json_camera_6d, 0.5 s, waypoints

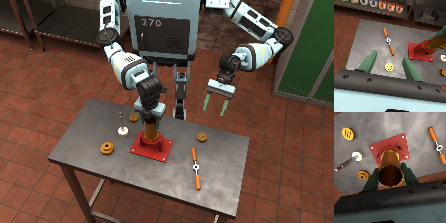R -68 49 1232, -1 66 75, 92 30 -25, 53. L 193 -3 1253, -32 95 6, -91 -32 26, 66. Base. Camera 1140, 1 -65 -76
{"right": {"position": [-0.068, 0.049, 1.232], "rotation": [0.388, -0.691, 0.610, 0.922, 0.300, -0.246], "gripper": 0.053}, "left": {"position": [0.193, -0.003, 1.253], "rotation": [-0.262, -0.029, -0.964, -0.911, -0.323, 0.258], "gripper": 0.066}, "base": [0.000, 0.000, 0.000]}

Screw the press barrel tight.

{"right": {"position": [-0.067, 0.049, 1.232], "rotation": [0.994, -0.072, 0.084, 0.109, 0.752, -0.651], "gripper": 0.044}, "left": {"position": [0.193, -0.003, 1.253], "rotation": [-0.263, -0.029, -0.964, -0.911, -0.322, 0.258], "gripper": 0.066}, "base": [0.000, 0.000, 0.000]}
